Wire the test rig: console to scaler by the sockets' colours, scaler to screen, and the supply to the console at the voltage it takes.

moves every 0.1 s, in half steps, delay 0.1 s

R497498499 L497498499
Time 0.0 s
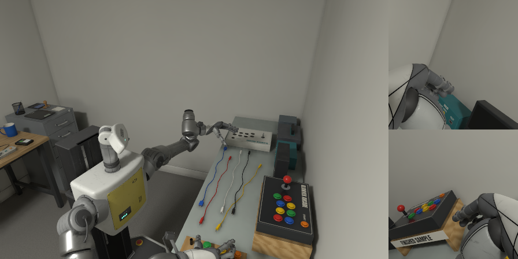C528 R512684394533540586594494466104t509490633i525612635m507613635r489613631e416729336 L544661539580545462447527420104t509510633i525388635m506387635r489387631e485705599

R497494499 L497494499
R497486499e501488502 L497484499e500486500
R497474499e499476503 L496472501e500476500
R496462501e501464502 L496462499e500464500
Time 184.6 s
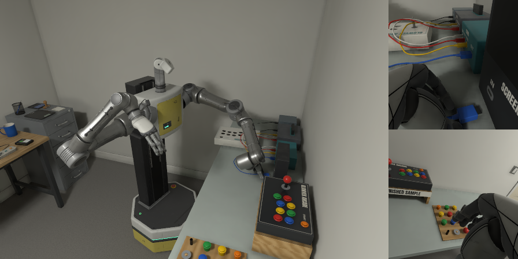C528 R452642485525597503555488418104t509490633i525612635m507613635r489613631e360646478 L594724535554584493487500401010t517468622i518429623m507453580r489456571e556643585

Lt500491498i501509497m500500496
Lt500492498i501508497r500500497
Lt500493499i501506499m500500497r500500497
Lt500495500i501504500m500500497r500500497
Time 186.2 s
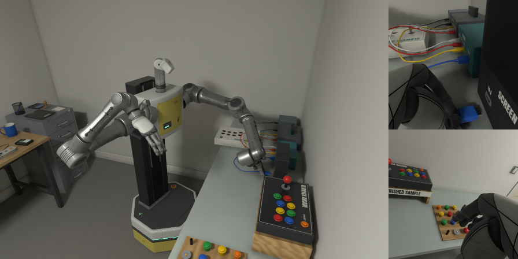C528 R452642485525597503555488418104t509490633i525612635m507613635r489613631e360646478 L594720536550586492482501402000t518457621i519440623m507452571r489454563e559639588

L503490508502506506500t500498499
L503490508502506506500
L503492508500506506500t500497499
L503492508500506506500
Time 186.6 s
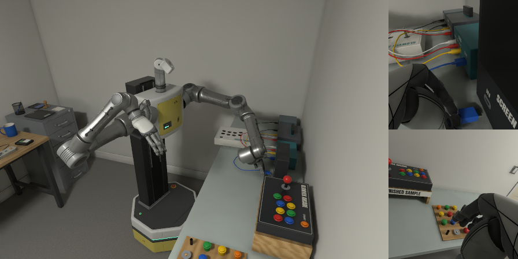C528 R452642485525597503555488418104t509490633i525612635m507613635r489613631e360646478 L595719537546588490478501403000t518457622i520441622m507452571r489454563e561636590

L503492508502506506500i500502499
L503492508502506506500t500497499i500503499m500500499r500500499
L503492508502506506500t500500501i499500502m500501509r500502508
L502494506501504504500t500498501i500502502
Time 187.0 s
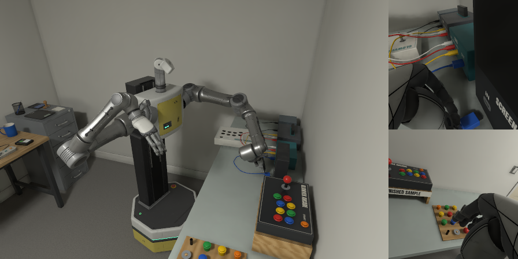C528 R452642485525597503555488418104t509490633i525612635m507613635r489613631e360646478 L595717537541590489473501404000t519455621i520442622m507452571r489454563e562634593

Li500503501
Lt500497499i500504498
Lt501496499i501504498m500500497r500500497
hold
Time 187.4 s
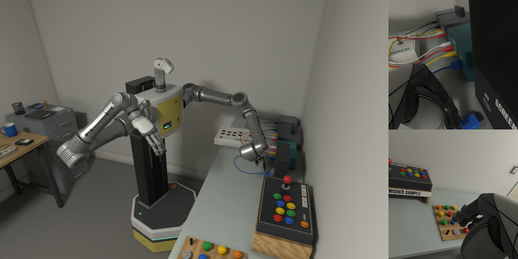C528 R452642485525597503555488418104t509490633i525612635m507613635r489613631e360646478 L595717538540591489471501404000t519456623i519443624m507453579r489456571e563634593

Lm500500496r500500497
Lr500499498
L501498502500498500500t500499499i500501499
L500500500500496500500t499507500i499494500m500500502r500500501
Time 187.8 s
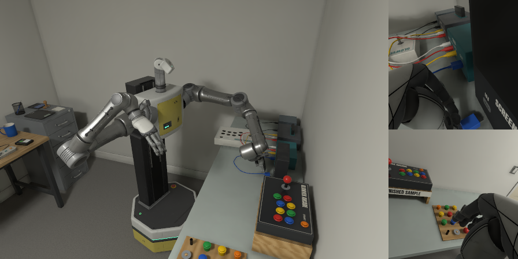C528 R452642485525597503555488417104t509490633i525612635m507613635r489613631e360646478 L596717538540591489472501404000t519455623i520443624m507453575r489456567e563634593

L500502500499494498500t498516500i498485500r500501504
L500502500499492498500t497516500i497484500r500501505
L502500499497492499500m499500502
L501500497497492499500i499496500m499500503
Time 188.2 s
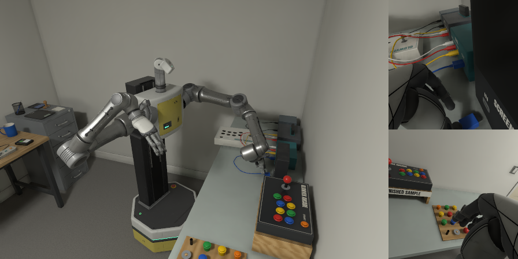C528 R452642485525597503555488417104t509490633i525612635m507613635r489613631e360646478 L596717537541591491477501403013t516470623i518428624m507453577r489457571e562635592

L502502499499492498500
L502502499499492498500
L501500497499492498500
L501500497499492498500
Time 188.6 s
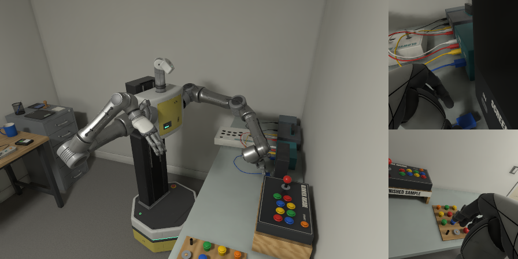C528 R452642485525597503555488417104t509490633i525612635m507613635r489613631e360646478 L596718536542590493483500402017t516472623i517426624m506453580r489456572e560637590

L502500499499494498500
L500502500497494499500
L500506500497494499500
L500512500
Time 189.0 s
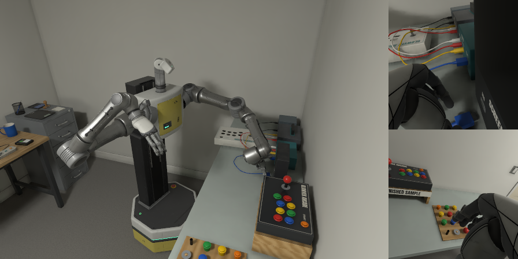C528 R452642485525597503555488417104t509490633i525612635m507613635r489613631e360646478 L597719536543590495488500401017t516472623i517426624m506453580r489456572e559639588

L501518502500498500500
L499518503
L499516503
L499514504
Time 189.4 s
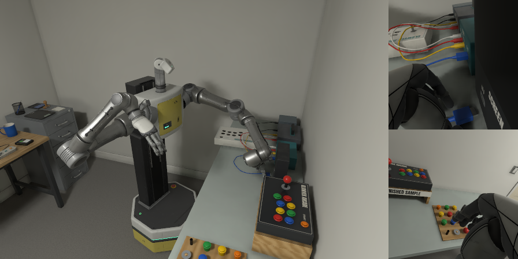C528 R452642485525597503555488417104t509490633i525612635m507613635r489613631e360646478 L597722535544590495489500401017t516472623i517426624m506453580r489456572e557642587

L499508504
hold
Lt500498500i500502500
Lt501495500i501505500
hold
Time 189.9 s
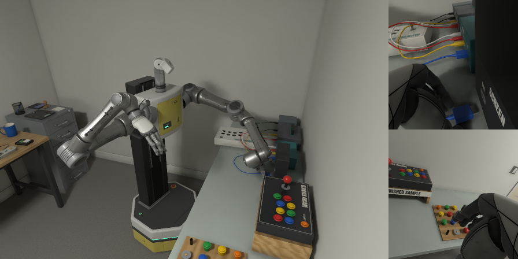C528 R452642485525597503555488418104t509490633i525612635m507613635r489613631e360646478 L597724535544590495489500401016t516472622i517426624m506453580r489456572e557644586

L501504502t501495500i501505500
Lt501496500i500505500
Lt501496500
Lt500499500i500502500
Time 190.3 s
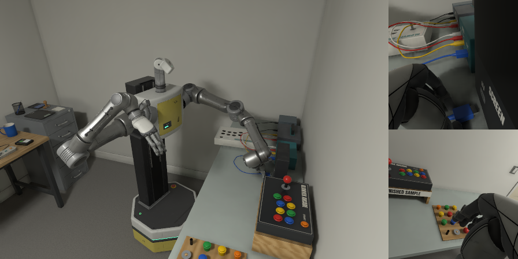C528 R452642485525597503555488417104t509490633i525612635m507613635r489613631e360646478 L597724535544590495489500401008t517466622i519432623m506453580r489456572e557644586

Lt500490497i501510496m500500499r500500498
Lt502480492i504519490m501500497r500500497
Lt503473488i505525485m501500496r500500497
Lt503474489r500500497
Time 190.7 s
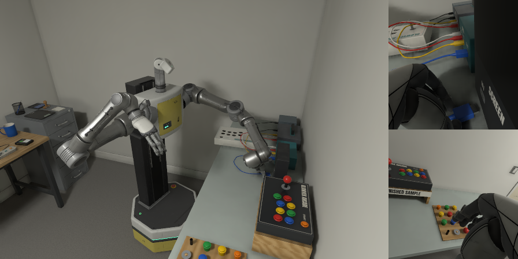C528 R452642485525597503555488418104t509490633i525612635m507613635r489613631e360646478 L597724535544590495489500401004t517464621i520434623m507453579r489456570e557644586

Lt503474489i502524486m500500497r500500497
Lt503474489i504524486m500500497r500500497
Lt503475489m500500497r500500497
Lt502479491i504520489m500500497r500499497
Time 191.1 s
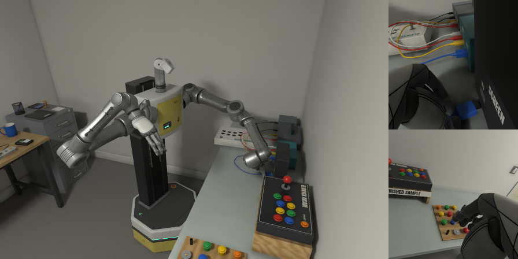C528 R452642485525597503555488417104t509490633i525612635m507613635r489613631e360646478 L597724535544590495489500401000t519457619i520441620m507453574r489456566e557644586

Lt501484494i503515493m500500497r500499497
L498498505500504500500t500487496i502512495m500500497r500499497
L496498506500508500500t501490496i502510496m500499497r500499498
L494498506500510500500t500493498i501507498r500499499
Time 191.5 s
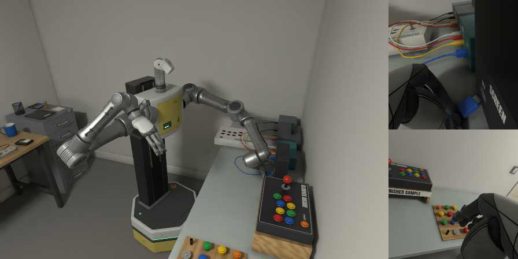C528 R452642485525597503555488418104t509490633i525612635m507613635r489613631e360646478 L597724535544590495488500401000t519457621i520442621m507453570r489455562e557644587

L492500507500510500500t500494498i501506498m500499499r500499499
L489500506500510500500t500498500i500502500
L489500506500512500500m500500502r500500501
L491500505500512500500m500500503r500501502
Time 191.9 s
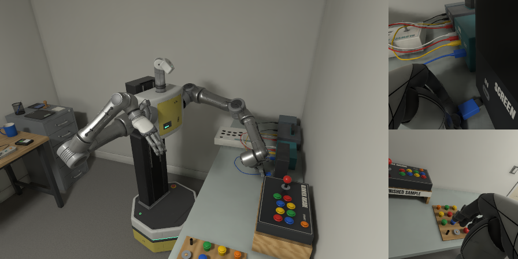C528 R452642485525597503555488418104t509490633i525612635m507613635r489613631e360646478 L595724536543590491481500402000t518457621i519441622m507452568r489454561e559641589

L491500505501512502500t500497499i501503499r500501503
L489500506501512502500m500500503r500501503
L492500507500510500500
L493500505500506500500t500499499i500501499m500501502r500500502
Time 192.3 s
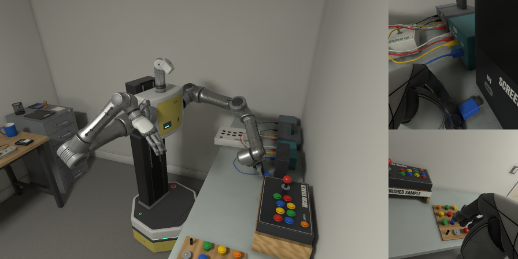C528 R452642485525597503555489418104t509490633i525612635m507613635r489613631e360646478 L593724536542590488472500404000t518457622i520441623m507452572r489455564e561639591

Lt499506500i499494500m499501504r500501503
Lt498513501i498487501m499500506r500501506
Lt498514501i498486501m500500503
Lt498514501i498487501m500500502
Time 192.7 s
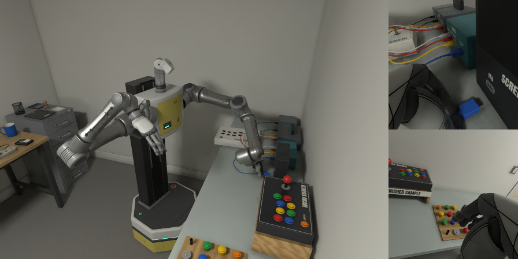C528 R452642485525597503555488418104t509490633i525612635m507613635r489613631e360646478 L593724537542590487469500405000t518459621i520439622m507453575r489456567e562638592

Lt498511501i498491501m500500502
Li498493501
Lt499506501m500500502
Lt500498501i500502500
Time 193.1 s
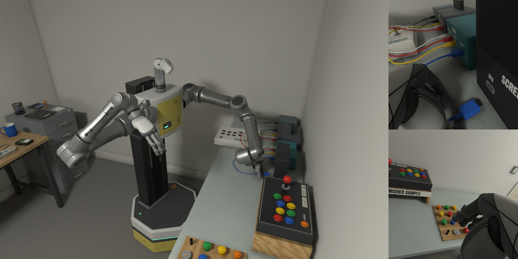C528 R452642485525597503555488418104t509490633i525612635m507613635r489613631e360646478 L593724537542590487469500405017t516473621i517425623m507453579r489456571e562638592

Lt500492499i501508498m500500497r500500498
Lt501488498i502512497r500500497
L501502504t501489498i502511497m500500496r500500497
Lt499506502i499495502m500500502r500500502
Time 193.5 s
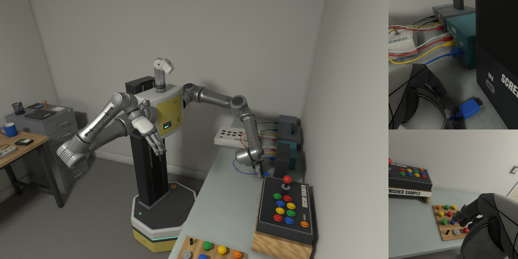C528 R452642484525597503555489417104t509490633i525612635m507613635r489613631e360646478 L593724537542590487469500405006t517465620i519433621m507453577r489456569e562638591

L499498503497498499500t498510503
L500496500499494498500t498511503
L502500499500490500500t498508501m500500502
L502500499499488498500t499506501
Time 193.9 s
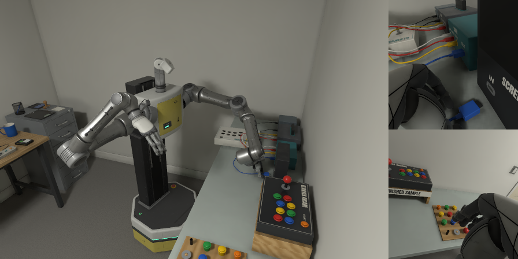C528 R452642485525597503555488418104t509490633i525612635m507613635r489613631e360646478 L593724537543590488472500404015t516471622i517426623m507453579r489456571e561638591

L502500499499488498500
L503500501499486498500
L503500501499486498500
L503500501499488498500t500501501
